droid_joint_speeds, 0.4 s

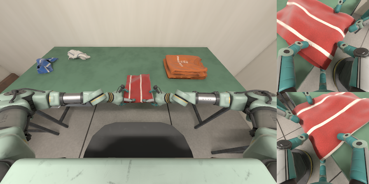R joints 66 49 -100 120 -157 37 -30, 471 -80 804, 42 61 -67, 52 -77 -38, 88, tips 0 -52 146, 44 26 147, -45 26 147. L joints 67 48 -100 119 -156 38 -30, 475 71 804, 42 -61 -67, -52 -77 38, 87, tips 0 52 147, 45 -26 147, -44 -26 147. Torso joints 336. Base. Head 0 52. Camera 101 0 1363, 61 0 -79, 0 -100 0

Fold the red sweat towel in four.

[0.00, -0.08, 0.02, -0.06, 0.01, 0.03, 0.00, 0.38, 0.000, 0.000, 0.000, 0.000, 0.000, 0.000, 0.000, 0.000, 0.000, -0.01, -0.08, 0.03, -0.06, 0.02, 0.03, -0.02, 0.38, 0.000, 0.000, 0.000, 0.000, 0.000, 0.000, 0.000, 0.000, 0.000, 0.000, 0.000, 0.000, 0.000, 0.00, 0.00]
